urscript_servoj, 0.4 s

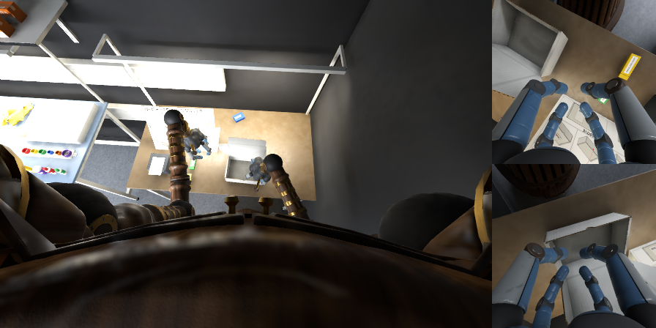R joints -23 -18 -2 112 5 -80 -2, 414 -48 143, 17 19 -97, 87 43 24, 38, tips 0 -29 178, 28 0 179, 0 29 178, -28 0 179. L joints -3 3 14 96 13 -108 -29, 519 261 177, -11 -25 -96, -94 35 2, 43, tips 0 32 179, 30 0 179, 0 -31 179, -30 0 179. Torso joints 692. Base. Head 2 69. Camera 90 3 1110, 36 1 -93, 3 -100 0
servoj([-0.4074, -0.3164, -0.0357, 1.9507, 0.0870, -1.3919, -0.0406]) # right
rq_move(205) # right
set_thumb([0.000, -0.029, 0.178]) # right
set_index([0.028, 0.000, 0.179]) # right
set_middle([0.000, 0.029, 0.178]) # right
set_ring([-0.028, 0.000, 0.179]) # right
servoj([-0.0445, 0.0494, 0.2474, 1.6824, 0.2284, -1.8849, -0.4983]) # left
rq_move(199) # left
set_thumb([0.000, 0.032, 0.179]) # left
set_index([0.030, 0.000, 0.179]) # left
set_middle([0.000, -0.031, 0.179]) # left
set_ring([-0.030, 0.000, 0.179]) # left
set_torso([0.692])
set_base([0.000, 0.000, 0.0000])
set_head([0.0282, 1.1985])

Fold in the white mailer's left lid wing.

servoj([-0.4991, -0.2202, -0.1216, 1.8611, -0.1313, -1.4655, -0.0541]) # right
rq_move(191) # right
set_thumb([0.000, -0.034, 0.178]) # right
set_index([0.035, 0.000, 0.179]) # right
set_middle([0.000, 0.034, 0.178]) # right
set_ring([-0.035, 0.000, 0.179]) # right
servoj([-0.0456, 0.2312, 0.2661, 1.3890, 0.2653, -1.8492, -0.3213]) # left
rq_move(216) # left
set_thumb([0.000, 0.025, 0.179]) # left
set_index([0.022, 0.000, 0.179]) # left
set_middle([0.000, -0.023, 0.179]) # left
set_ring([-0.022, 0.000, 0.179]) # left
set_base([0.000, 0.000, 0.0003])
set_head([0.0256, 1.1979])
